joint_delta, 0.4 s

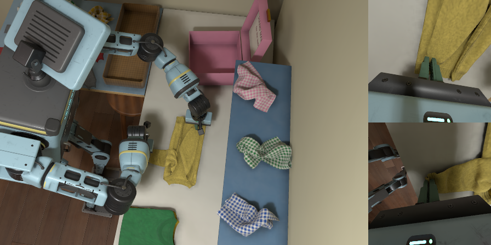R joints 91 12 -112 103 68 -69 8, 343 -8 794, 0 1 -100, 100 0 0, 3. L joints 90 18 -98 60 82 -70 -46, 574 146 803, 1 0 -100, -100 1 -1, 6. Torso joints 477. Base. Camera 623 -610 2399, -7 43 -90, 99 13 -1

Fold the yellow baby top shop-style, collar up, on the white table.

R499500499498499501499499 L498516503506499502491502 B500500500
